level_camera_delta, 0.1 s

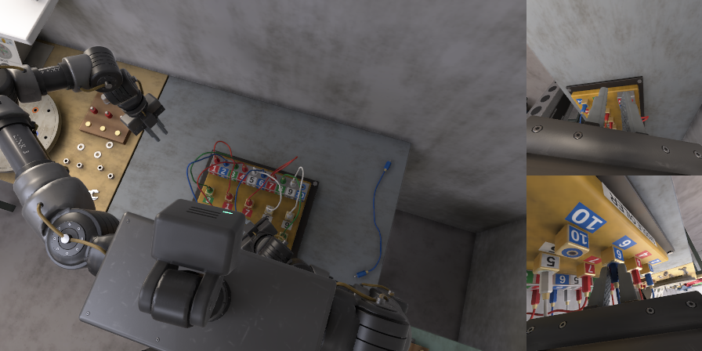R -108 1158 210, -46 71 52, -75 0 -66, 13. L -353 1040 464, 23 95 -21, 69 0 73, 21. Base. Camera 1238, -4 95 30, 100 4 0

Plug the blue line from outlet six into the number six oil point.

R500501500498500498487 L500500501500500500500 B500500500
